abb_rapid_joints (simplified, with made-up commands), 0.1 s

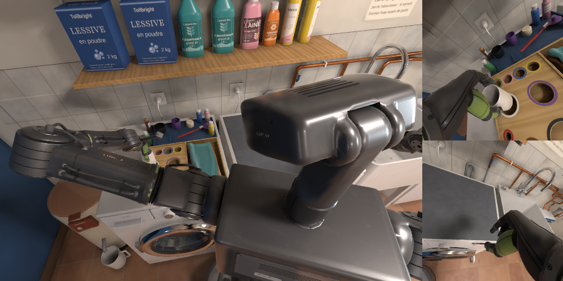R joints 48 78 -38 128 70 -70 50, 425 -285 213, 0 18 -98, 100 1 1, 13, tips 15 27 125, 15 67 126, 6 44 74, -9 40 66, -21 39 60. L joints 23 119 -62 117 50 -24 78, 313 563 116, 0 0 -100, -85 -53 0, 48, tips 14 -15 124, 24 -78 126, 6 -79 125, -10 -43 56, -22 -42 51. Torso joints 467. Base. Camera -166 101 788, 67 21 -72, 26 -96 -5
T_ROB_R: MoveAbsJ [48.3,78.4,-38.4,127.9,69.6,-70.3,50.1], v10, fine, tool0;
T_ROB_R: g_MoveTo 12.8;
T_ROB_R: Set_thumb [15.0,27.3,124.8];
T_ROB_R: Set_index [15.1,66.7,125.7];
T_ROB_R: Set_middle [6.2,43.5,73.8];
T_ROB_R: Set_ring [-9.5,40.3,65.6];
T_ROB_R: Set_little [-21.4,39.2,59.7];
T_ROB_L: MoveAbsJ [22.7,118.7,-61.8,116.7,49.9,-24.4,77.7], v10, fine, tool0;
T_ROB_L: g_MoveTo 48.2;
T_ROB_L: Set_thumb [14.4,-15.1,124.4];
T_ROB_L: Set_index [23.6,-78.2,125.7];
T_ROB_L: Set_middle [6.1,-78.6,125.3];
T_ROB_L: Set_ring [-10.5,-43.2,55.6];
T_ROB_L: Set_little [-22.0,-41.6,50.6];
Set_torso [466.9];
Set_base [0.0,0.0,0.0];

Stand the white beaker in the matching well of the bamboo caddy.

T_ROB_R: g_MoveTo 12.4;
T_ROB_R: Set_thumb [15.1,27.4,124.8];
T_ROB_R: Set_index [14.9,66.3,125.7];
T_ROB_R: Set_middle [5.8,43.1,73.5];
T_ROB_R: Set_ring [-9.5,40.5,65.6];
T_ROB_R: Set_little [-20.8,39.2,59.2];
T_ROB_L: MoveAbsJ [24.4,119.3,-64.2,118.1,47.7,-24.3,79.2], v100, fine, tool0;
T_ROB_L: g_MoveTo 33.4;
T_ROB_L: Set_thumb [15.3,-36.3,120.5];
T_ROB_L: Set_index [22.5,-67.4,123.9];
T_ROB_L: Set_middle [6.0,-66.4,122.3];
T_ROB_L: Set_ring [-10.7,-43.6,55.4];
T_ROB_L: Set_little [-21.6,-41.5,50.6];
Set_base [0.0,-0.1,0.0];
